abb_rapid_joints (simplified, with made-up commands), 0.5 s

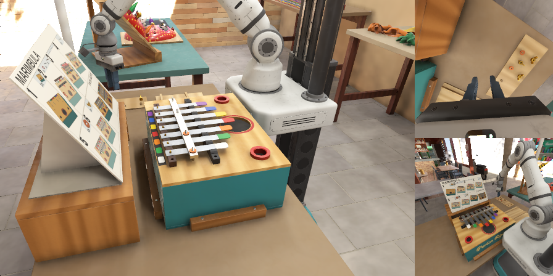R joints 18 37 98 0 45 -49, 591 -168 150, -1 1 -100, 51 -86 -1, 28. Torso joints 485. Base. Camera 593 983 609, -26 -80 -53, -95 31 1
MoveAbsJ [17.6,37.3,98.2,0.3,45.0,-48.6], v10, fine, tool0;
g_MoveTo 27.6;
Set_torso [484.8];
Set_base [0.0,0.0,0.0];

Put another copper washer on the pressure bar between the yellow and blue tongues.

MoveAbsJ [25.1,51.4,83.5,0.0,45.0,-53.1], v300, fine, tool0;
Set_base [-0.1,0.0,0.0];
